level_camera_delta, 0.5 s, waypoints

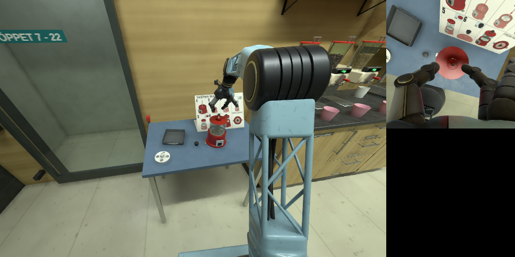R 166 417 813, -11 95 29, 90 -3 43, 51, tips 0 -38 176, 30 124 157, 0 36 178, -30 124 157. Base. Head -6 35. Camera 703, 0 58 81, 100 0 0

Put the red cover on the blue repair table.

R508514502507525502499i500500499m500500500r500500500 B500500500
